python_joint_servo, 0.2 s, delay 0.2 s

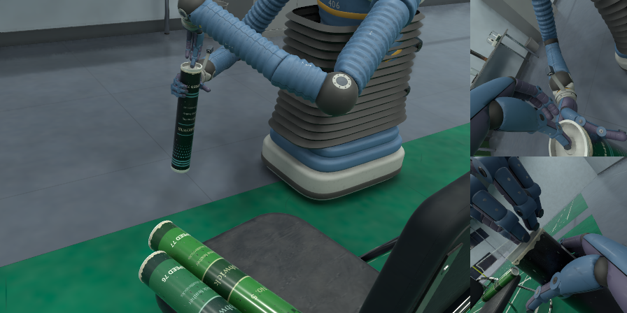R joints 36 35 -38 116 16 -8 106, 691 -10 499, 17 99 1, 98 -17 4, 61, tips 9 7 145, 22 84 141, 7 80 142, -10 86 138. L joints 86 26 -60 104 99 -82 -57, 679 -59 577, 3 -14 -99, 57 81 -10, 36, tips 15 -13 144, 23 -64 142, 6 -64 142, -10 -64 137. Torso joints 52. Camera 1385 1251 1080, -49 -71 -50, -84 53 7
right.servo_j([0.628, 0.613, -0.662, 2.026, 0.285, -0.143, 1.857])
right.gripper.move(0.061)
right.move_thumb(0.009, 0.007, 0.145)
right.move_index(0.022, 0.084, 0.141)
right.move_middle(0.007, 0.080, 0.142)
right.move_ring(-0.010, 0.086, 0.138)
left.servo_j([1.494, 0.454, -1.045, 1.810, 1.729, -1.424, -0.999])
left.gripper.move(0.036)
left.move_thumb(0.015, -0.013, 0.144)
left.move_index(0.023, -0.064, 0.142)
left.move_middle(0.006, -0.064, 0.142)
left.move_ring(-0.010, -0.064, 0.137)
torso.move(0.052)

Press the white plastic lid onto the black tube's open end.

right.servo_j([0.627, 0.612, -0.661, 2.026, 0.283, -0.143, 1.855])
right.gripper.move(0.046)
right.move_thumb(0.012, 0.026, 0.147)
right.move_index(0.021, 0.067, 0.139)
right.move_middle(0.006, 0.076, 0.141)
right.move_ring(-0.011, 0.082, 0.137)
left.servo_j([1.510, 0.452, -1.033, 1.818, 1.743, -1.436, -0.980])
left.gripper.move(0.030)
left.move_thumb(0.015, -0.018, 0.144)
left.move_index(0.023, -0.063, 0.142)
left.move_middle(0.006, -0.065, 0.142)
